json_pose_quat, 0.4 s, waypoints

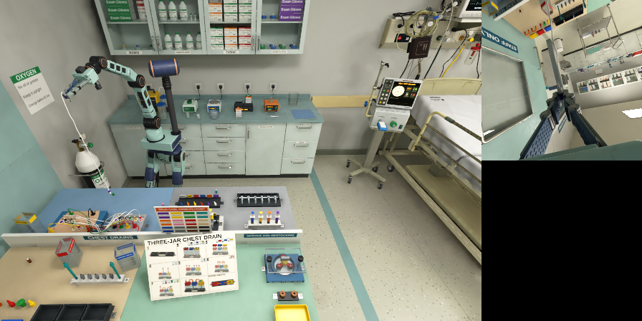R 657 -6 1639, 95 -1 -31, 1 100 -1, 9. Base. Camera 1608 1028 2056, -79 -15 -59, -18 98 0
{"arm": {"position": [0.657, -0.006, 1.639], "rotation": [0.589, 0.001, 0.808, -0.005], "gripper": 0.009}, "base": [0.000, 0.000, 0.000]}

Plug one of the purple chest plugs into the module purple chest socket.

{"arm": {"position": [0.656, -0.005, 1.639], "gripper": 0.000}, "base": [0.044, -0.031, 0.151]}
